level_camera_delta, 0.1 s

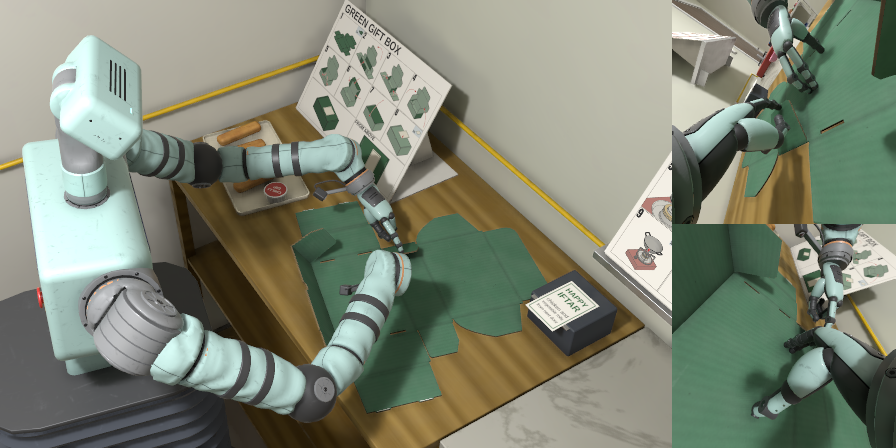R 70 1359 1228, 1 100 3, 8 -3 100, 81, tips 13 -10 102, 18 89 104, 4 90 105. L 86 1347 1381, 26 96 -8, -63 23 74, 0, tips 27 -66 79, 31 -105 93, 4 -34 54. Base. Camera 1372, -1 69 73, 100 2 0

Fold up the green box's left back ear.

R499516499497499501492t498504501m503495503 L503519493503500503500t500500500i496513507m500500500 B500500500
